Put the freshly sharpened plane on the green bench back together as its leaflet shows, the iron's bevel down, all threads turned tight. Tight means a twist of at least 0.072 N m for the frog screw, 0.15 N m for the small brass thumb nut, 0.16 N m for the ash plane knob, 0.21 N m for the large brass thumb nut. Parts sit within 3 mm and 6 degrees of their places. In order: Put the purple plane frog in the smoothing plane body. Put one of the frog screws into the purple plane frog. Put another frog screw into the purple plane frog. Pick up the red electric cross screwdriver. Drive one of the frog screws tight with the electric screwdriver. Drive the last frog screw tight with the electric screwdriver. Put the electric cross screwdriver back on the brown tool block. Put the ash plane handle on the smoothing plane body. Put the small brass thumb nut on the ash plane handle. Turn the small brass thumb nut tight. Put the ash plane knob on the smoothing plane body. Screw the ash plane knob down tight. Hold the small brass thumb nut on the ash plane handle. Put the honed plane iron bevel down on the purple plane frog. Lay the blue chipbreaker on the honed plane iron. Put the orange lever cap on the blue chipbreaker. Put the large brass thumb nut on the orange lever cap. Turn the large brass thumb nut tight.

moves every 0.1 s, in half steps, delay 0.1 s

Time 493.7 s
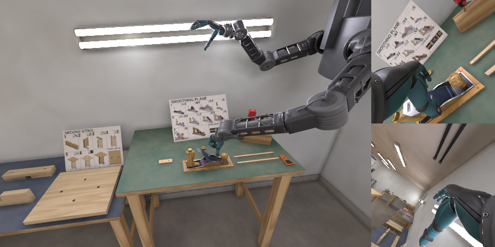C529 R518509489419557488444418492096t515488623i521606624m504606625r487607622e632551544 L535649436478598496502496400030t516484608i516423609m506456574r490460566e612564372

L601510501500542493500
L606520501501544492500m500500501
L606520501501544492500
L603520500498544491500r500500499e516496481
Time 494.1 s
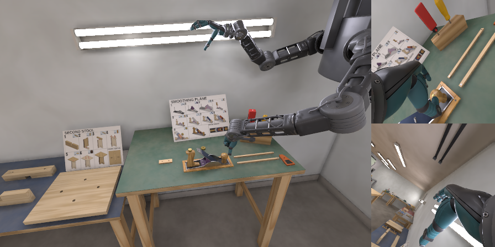C529 R518510489419557489444418492096t515488623i521606624m504606625r487607622e632551544 L555651437482598501474496403030t516484607i516422608m506456575r490460567e617562364

L606520501498544491500e512496483
L606520501500544493500e514498485
L606522501500542493500
L606522501497542492500
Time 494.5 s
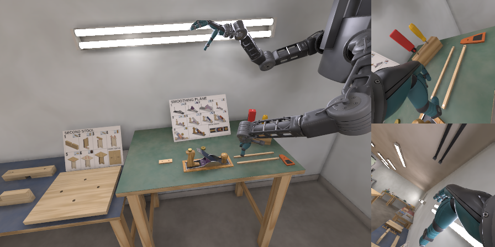C529 R518510489419557489444418492096t515488623i521606624m504606625r487607622e632551544 L577655437488599505446497416030t516484607i516422608m506456575r490460566e620562360

L604520502497544492500
L604520502495544494500
L605520503495544494500
L607520502495542494500e502506503
